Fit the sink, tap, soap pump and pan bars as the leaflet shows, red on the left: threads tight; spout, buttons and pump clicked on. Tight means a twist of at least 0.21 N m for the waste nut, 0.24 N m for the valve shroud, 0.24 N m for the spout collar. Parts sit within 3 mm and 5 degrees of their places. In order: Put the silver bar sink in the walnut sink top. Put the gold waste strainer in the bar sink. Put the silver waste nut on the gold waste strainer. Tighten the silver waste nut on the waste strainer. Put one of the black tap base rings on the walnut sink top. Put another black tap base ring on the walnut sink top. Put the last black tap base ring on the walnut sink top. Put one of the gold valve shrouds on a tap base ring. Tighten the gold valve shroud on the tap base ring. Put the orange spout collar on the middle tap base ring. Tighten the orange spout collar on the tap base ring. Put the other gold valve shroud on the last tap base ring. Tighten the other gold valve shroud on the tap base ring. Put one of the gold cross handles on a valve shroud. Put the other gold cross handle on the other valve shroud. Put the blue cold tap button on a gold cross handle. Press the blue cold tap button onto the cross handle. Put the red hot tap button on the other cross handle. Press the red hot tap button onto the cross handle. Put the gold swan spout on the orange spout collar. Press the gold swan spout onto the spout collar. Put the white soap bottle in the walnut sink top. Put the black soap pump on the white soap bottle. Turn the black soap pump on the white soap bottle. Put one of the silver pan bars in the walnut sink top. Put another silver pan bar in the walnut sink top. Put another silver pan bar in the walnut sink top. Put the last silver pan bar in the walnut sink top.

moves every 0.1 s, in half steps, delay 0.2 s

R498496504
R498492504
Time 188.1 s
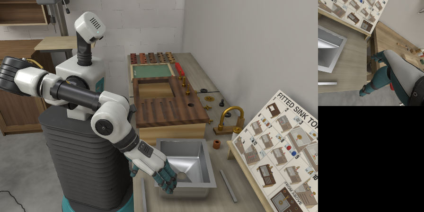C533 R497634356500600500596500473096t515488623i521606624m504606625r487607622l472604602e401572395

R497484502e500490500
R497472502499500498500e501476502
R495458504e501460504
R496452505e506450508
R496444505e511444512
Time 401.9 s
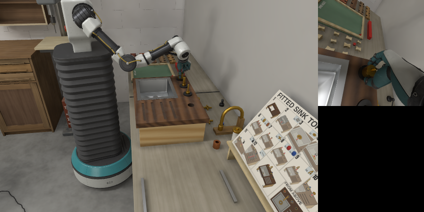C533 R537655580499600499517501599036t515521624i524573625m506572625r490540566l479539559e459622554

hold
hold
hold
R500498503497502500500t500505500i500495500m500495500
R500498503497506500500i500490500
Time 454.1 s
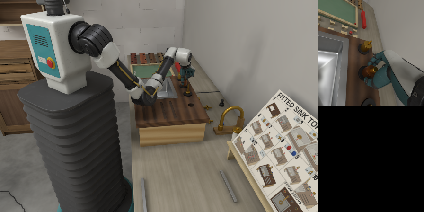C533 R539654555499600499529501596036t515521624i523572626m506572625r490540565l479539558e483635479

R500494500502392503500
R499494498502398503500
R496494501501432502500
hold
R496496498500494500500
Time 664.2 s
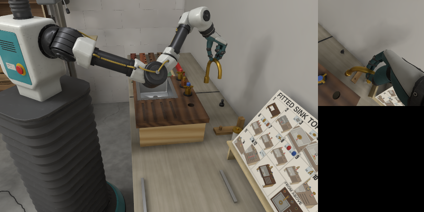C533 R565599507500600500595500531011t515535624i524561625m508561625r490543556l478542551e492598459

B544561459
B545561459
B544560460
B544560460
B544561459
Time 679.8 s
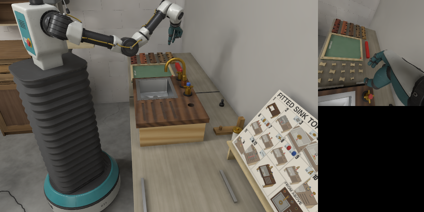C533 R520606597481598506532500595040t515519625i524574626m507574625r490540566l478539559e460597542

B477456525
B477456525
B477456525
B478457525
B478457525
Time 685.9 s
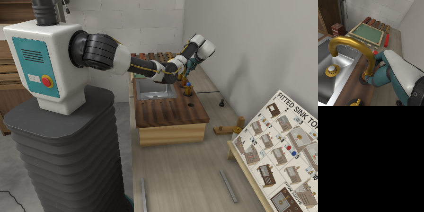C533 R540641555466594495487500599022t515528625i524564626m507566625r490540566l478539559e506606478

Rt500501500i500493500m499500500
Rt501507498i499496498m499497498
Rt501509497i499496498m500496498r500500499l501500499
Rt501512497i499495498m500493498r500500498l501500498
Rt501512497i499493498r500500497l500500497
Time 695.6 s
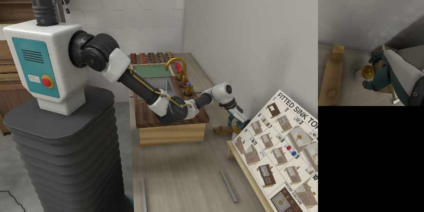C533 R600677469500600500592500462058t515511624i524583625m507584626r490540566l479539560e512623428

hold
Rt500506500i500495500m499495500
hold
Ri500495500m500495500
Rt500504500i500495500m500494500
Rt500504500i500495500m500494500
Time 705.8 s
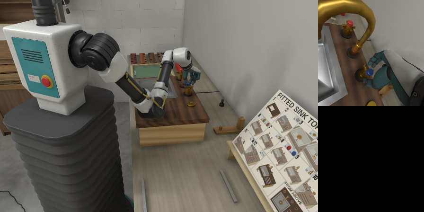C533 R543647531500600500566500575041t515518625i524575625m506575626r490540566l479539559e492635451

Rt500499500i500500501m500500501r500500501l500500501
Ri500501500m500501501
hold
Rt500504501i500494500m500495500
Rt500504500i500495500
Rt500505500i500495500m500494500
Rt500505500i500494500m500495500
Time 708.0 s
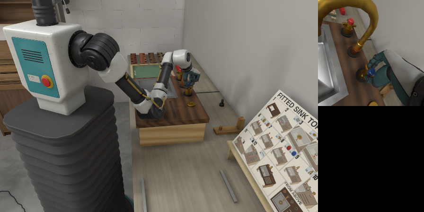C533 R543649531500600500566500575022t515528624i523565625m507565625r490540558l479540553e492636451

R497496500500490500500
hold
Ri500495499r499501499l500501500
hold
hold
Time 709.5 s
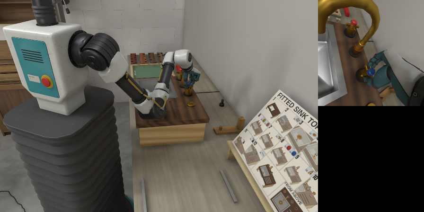C533 R543648531500600500561500579034t515522624i523571625m507571625r490541559l478540553e493635450

R496490498l500500502
R497482500r500500504l500500502
R499472498r500500502l500500502
R499458498
R498450497
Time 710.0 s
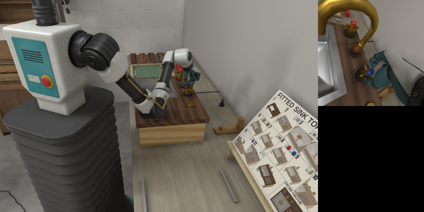C533 R543647531500600500561500579035t515522624i524572625m507572625r490540565l478539558e494635450

R497448500
R497458500
R497476500
hold
hold
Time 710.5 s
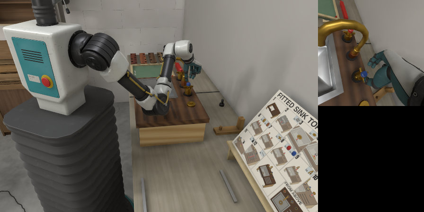C533 R543637531500600500561500579035t515522624i524572625m507572625r490540566l478539559e497632453

hold
R511484482500508500500t500502500i500499500m499499500
R528468464501518502500t500506499i500497499m499497499r500500499l501500499
R550450440500530503500t500501500i500499500m500499500r500500501l501500500
R563440425501540504500t500505499i500498500m500498500r500500499
R572430413501544504500t500500501i500501500m500500501r500500501l500500501
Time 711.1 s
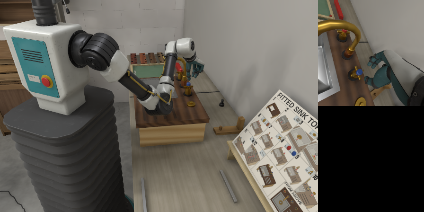C533 R547633527499600500567500575030t515525624i524570625m506570625r490540565l479539559e500630451

R575428410499546506500t500505500i500498500m500498500r500500499l500500499
R574426409499546506500t500499500i500499500m500499500r500500501l500500501
R574426412499546506500t500505499i499497500m500497499r500500499l500500499
R574426412501546504500t500497500i500499500m500499500r500500501l500500501
R574428412501546504500
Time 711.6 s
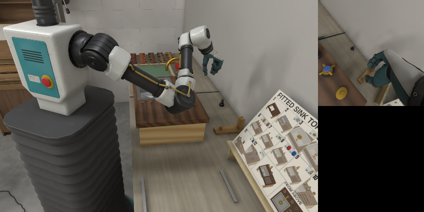C533 R566617506495600501590504544026t515528624i524568625m506569625r490540566l479539559e520614433

R572430413501544504500
R567434419500540503500
R551446439500532503500
R536460458500524503500
R517480480
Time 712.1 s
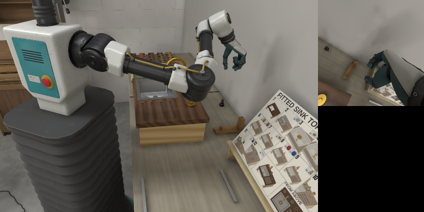C533 R584601485492600504599508509027t515525624i524568625m506568625r490540566l478539560e531586414

hold
hold
hold
hold
B503501504
B511504517
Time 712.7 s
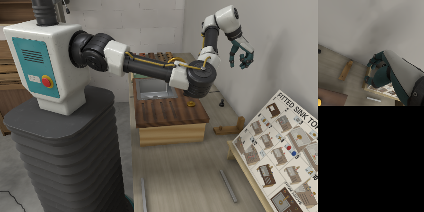C533 R588598481491599504600509502027t515525624i524568625m506568625r490540566l478539560e532582414

B522509534
B531514549
B537516557
B537516558
B533514551
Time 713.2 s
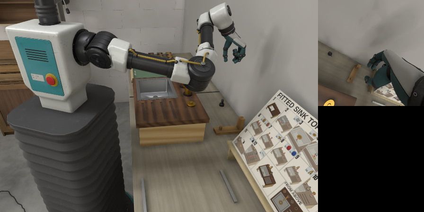C533 R584597497491599504599509509027t515525624i524568625m506568625r490540566l478539560e533583434

B526511540
B514506523
B506501511
B509496514
B520492527
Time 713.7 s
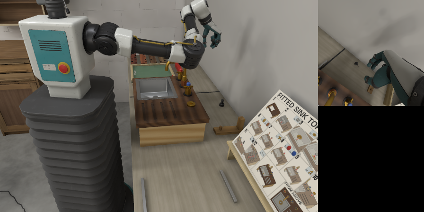C533 R569598553490600501596509527027t515525624i524568625m506568625r490540566l478539560e532582470

B530490542
B537488551
B541488554
B539488552
B532490545
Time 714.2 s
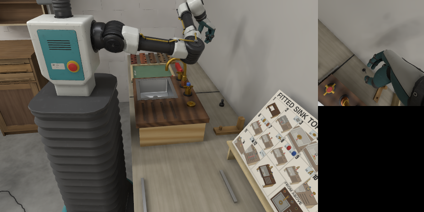C533 R564598578490599501592509538028t515525624i524568625m506568625r490540566l478539560e535584498

B523493533
B513496518
hold
hold
hold
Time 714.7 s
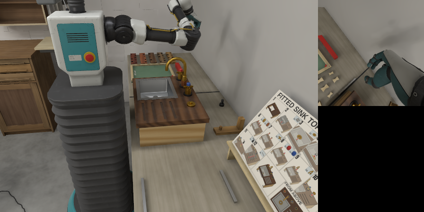C533 R552598618490600499586509551028t515525624i524568625m506568625r490540566l478539560e537581530

hold
hold
hold
hold
hold
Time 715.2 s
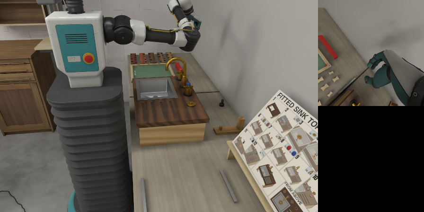C533 R552597616490599499586509551028t515525624i524568625m506568625r490540566l478539560e536582530

hold
R515516496500506500500
R532540496498514501500
R556568495500524503500
R571588494500530503500
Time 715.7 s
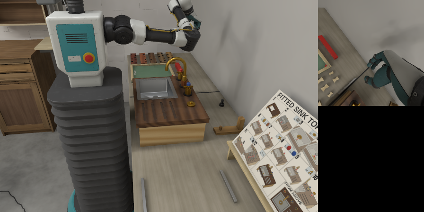C533 R553599616490600499586509550028t515525624i524568625m506568625r490540566l478539560e537582529

R580600487498534501500
R579606478497534502500
R577604466498534501500
R573602454498536501500
R569600442498534501500
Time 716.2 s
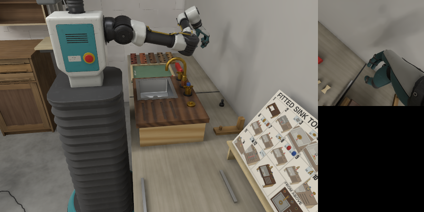C533 R570621614487599500595512527028t515525624i524568625m506568625r490540566l478539560e535589529

R562598433498534501500
R559594423498532501500
R553590415498530501500
R546584405498528501500
R541580399498528501500
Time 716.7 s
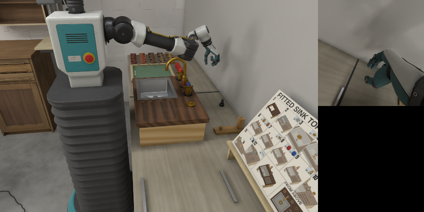C533 R588646601485599503599515498028t515525624i524568625m506568625r490540566l478539560e535593524

R538576394500526503500
R535574391500526503500
R533568395498524501500
R528566401498522501500
R521552422498518501500
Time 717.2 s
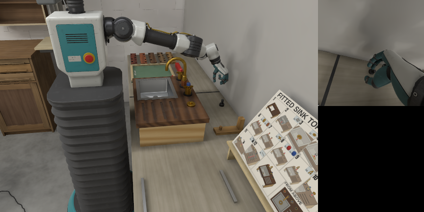C533 R599668577484599506596517476028t515525624i524568625m506568625r490540566l478539560e539587515

R513532445498512501500
R504512472
R496502488499502498500
hold
hold
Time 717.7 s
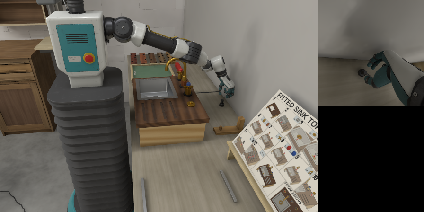C533 R606680560483598507591518463028t515525624i524568625m506568625r490540566l478539560e537594511

hold
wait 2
R493490498
hold
R494490499
hold
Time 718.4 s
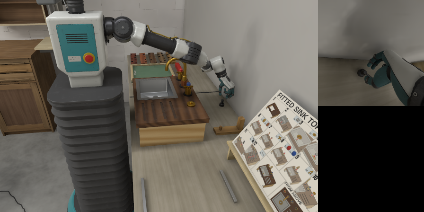C533 R605680560484598507591517463028t515525624i524568625m506568625r490540566l478539560e537594511

hold
hold
R498514497500502500500
R496536495
R492550496
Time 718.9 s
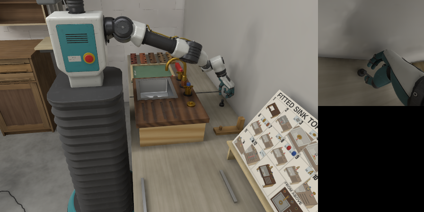C533 R605680560484599507591517463028t515525624i524568625m506568625r490540566l478539560e538593511

R494544499
R494534499
R493524500
R493510498
hold
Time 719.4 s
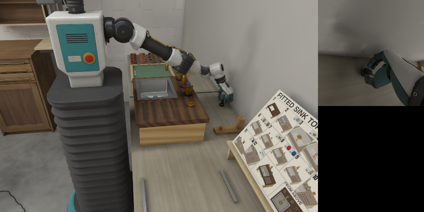C533 R605691560483598507591518462028t515525624i524568625m506568625r490540566l478539560e530608517

hold
hold
Rt500504500i500496500m500495500
hold
R494494499t500504500m500495500
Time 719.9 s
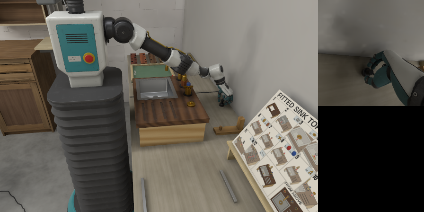C533 R605692560484598507591517462027t515525624i524567625m506568625r490540566l478539560e528610519

Rt500503500i500496500m500495500
Rt500503500m500495500
Rt500501500i500496500m500498500
Rt500499500i500496500m500501500
Ri500496500
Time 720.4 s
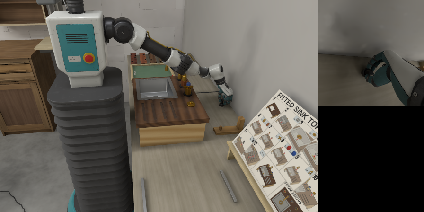C533 R605692560484598507591517462016t515529624i524561625m506561626r490540566l478539560e528610520

Ri500496500
Ri500496500
Ri500496500
Ri500495500
Rt500503500i499498500m500499500
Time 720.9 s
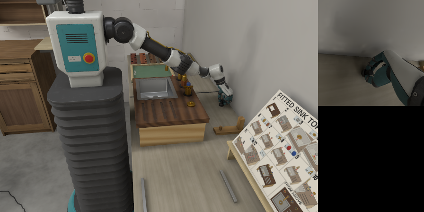C533 R605692560484598507591517462016t515528624i524556625m506562626r490540566l478539560e528610520

Rt501509498i499497498m500496498r500500498l501500499
Rt501516496i498495497m500493497r500500497l501500497
Rt502519494i498492496m500492496r500500497
Ri497490496r500500497l501500497
Ri497489496m499494498r500500497
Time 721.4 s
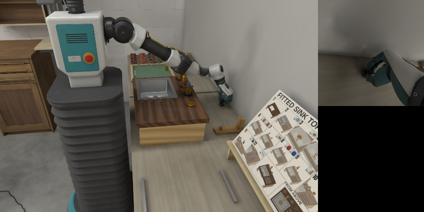C533 R605692560484598507591517462009t514532624i524555625m506557623r490540564l479539558e528610520

Rr500500497l501500498
Rr500500497l500500498
Rl500500498
Rr500501497l500500498
R493488498
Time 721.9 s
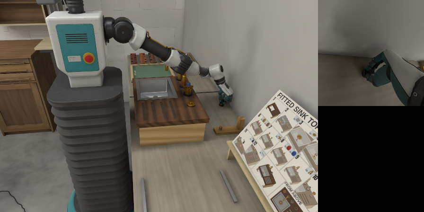C533 R605692560484598507591517462007t514533623i523554625m506557624r490540560l479539555e528610520

R494476499
R490460510500496500500m500495497r499501498l500501499
R481448532502486499500
R465442557500476500500
R452436579500466500500r500502499l500501499
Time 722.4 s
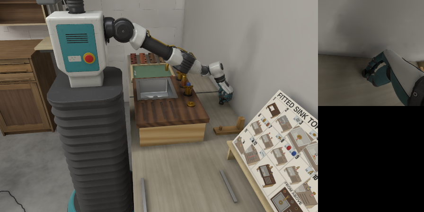C533 R605688562484598507591517464007t514533623i523554625m506557624r490541557l479540552e530607516

R444430595500458500500
R442428599500456500500
R439426599500454500500
R437426595500454500500
R433424591500452500500
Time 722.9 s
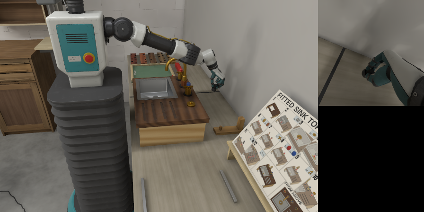C533 R593673582483599501598517494007t514533623i523554625m506557623r490543556l478541551e536597514

R431422588501452502500
R430420583501450502500
R426420581500448500500
R425420577500448500500
R421418575500446500500
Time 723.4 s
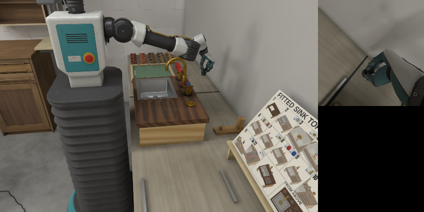C533 R579657602484599495594517530007t514533623i523554625m506557623r490543556l478541551e536593519

R421420568500448500500
R423422561500450500500
R433432551500456500500
R448448537500466500500
R468468521500480500500
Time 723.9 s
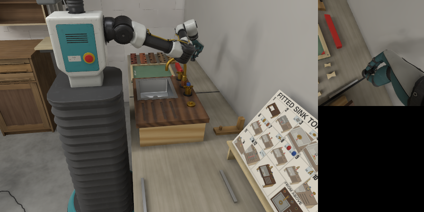C533 R558636621488599488569517570007t514533623i523554625m506557623r490543556l478541551e531599529

R485484506
R494494499501498502500
Rm500494497l500501500
hold
R499496498
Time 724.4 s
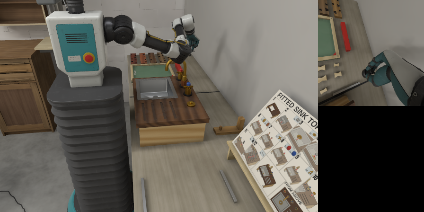C533 R553631625490599486560517578007t514533623i523554625m506557623r490543556l478541551e527602536

hold
B497501497
B487503489
B473506478
B459510467
B448513458
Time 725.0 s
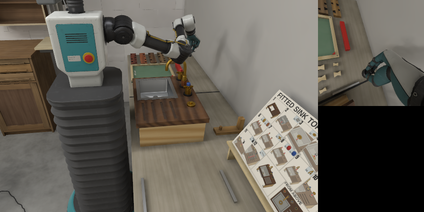C533 R555631623489598486561518578007t514533623i523554625m506557623r490543556l478542551e528601532

B443515454
B442515453
B445514454
B452512460
B461510468
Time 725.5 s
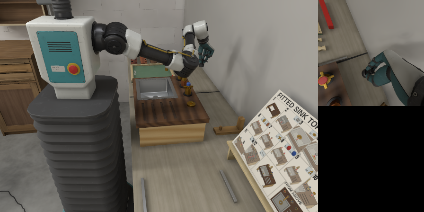C533 R567630576488599488570517569007t514533623i523554625m506557623r490543556l478542551e529600486

B474507479
B488503489
R500502510497500500500t503514496m500493497 B492500492
B483499485
B467499474
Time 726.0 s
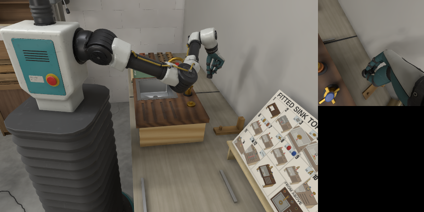C533 R572630535486599491578517560007t514533623i523554625m506557623r490543556l478542551e524602458

B453499463
B443499455
B439499452
B440499452
B446499456
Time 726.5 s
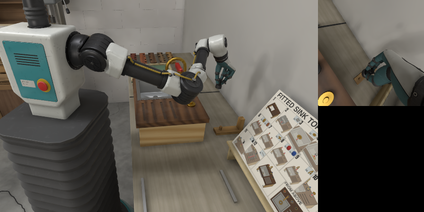C533 R579631507485598490583518552008t514533624i523554625m506556624r490543556l478542551e524599423

B455499462
B467499472
B480499483
hold
R503500508
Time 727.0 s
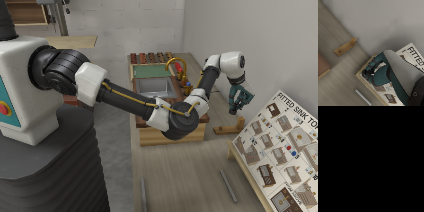C533 R581630445484599494591517538008t514533624i523554625m506556624r490543556l478542551e514602383

hold
hold
hold
Ri499491496m500493496
hold
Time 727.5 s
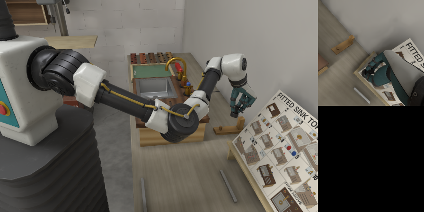C533 R582631444484598493591518537008t514533624i523554625m506556624r490543556l478542551e514602379

hold
hold
R484502525500486500500
R466508551500468500500
R446514584500448500500
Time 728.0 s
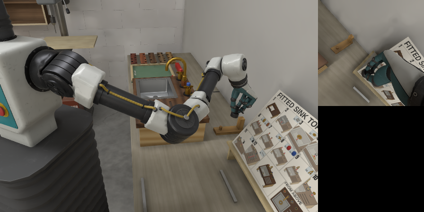C533 R581631442484598493591517537007t515533624i524553625m506556623r490543556l478542551e514602379

R434518605500436500500
R427520618500428500500
R425522622500424500500
R423522621500424500500
R423522621500424500500
